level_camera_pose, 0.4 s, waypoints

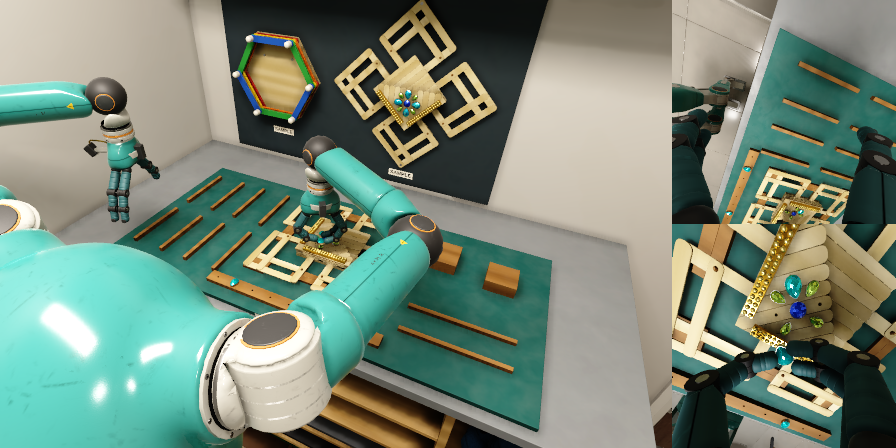R -25 634 770, 0 100 -2, 99 0 15, 10, tips 0 -15 129, 12 10 130, -12 15 131. L -442 528 793, 0 100 1, 10 -1 100, 126, tips 0 88 138, 12 -86 139, -12 -87 139. Base. Camera 1507, 1 60 80, 100 -2 0
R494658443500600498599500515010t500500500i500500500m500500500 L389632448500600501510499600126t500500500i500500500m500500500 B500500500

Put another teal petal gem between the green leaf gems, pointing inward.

R499663447500600499600500498000t500502498m500496498
